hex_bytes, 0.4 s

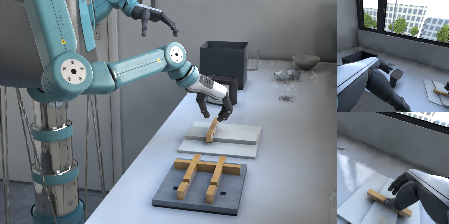R 125 399 1245, 10 91 39, 97 0 -24, 22, tips 15 28 125, 22 65 126, 4 65 126. L -30 229 1641, 30 63 -71, -92 1 -38, 96, tips 15 12 123, 21 -106 124, 4 -106 125. Base. Camera 472, 0 30 95, 100 0 0

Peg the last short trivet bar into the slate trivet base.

77F80192B800800800C52800800800800800800800800800800800800800800800000800800800800800800800800800800800800
